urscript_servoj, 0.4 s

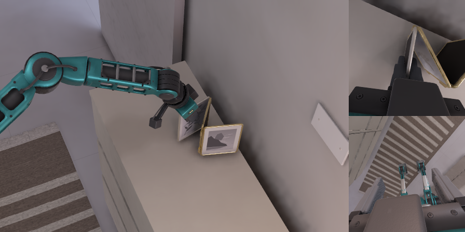R joints 116 7 -97 67 -65 97 -120, 484 2 271, 0 0 -100, 0 -100 0, 94. L joints -47 111 20 58 102 -54 40, 445 716 104, 22 36 -91, 84 -54 -1, 11. Torso joints 120. Camera 712 -211 1373, -19 57 -80, 93 36 3
servoj([2.0276, 0.1215, -1.6846, 1.1739, -1.1323, 1.6937, -2.0861]) # right
rq_move(0) # right
servoj([-0.8228, 1.9325, 0.3410, 1.0093, 1.7743, -0.9442, 0.7065]) # left
rq_move(226) # left
set_torso([0.120])

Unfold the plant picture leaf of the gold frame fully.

servoj([2.0286, 0.1235, -1.6842, 1.1774, -1.1321, 1.6932, -2.0845]) # right
servoj([-0.4805, 1.7856, 0.2143, 1.1358, 1.5595, -1.0788, 0.7621]) # left
rq_move(254) # left
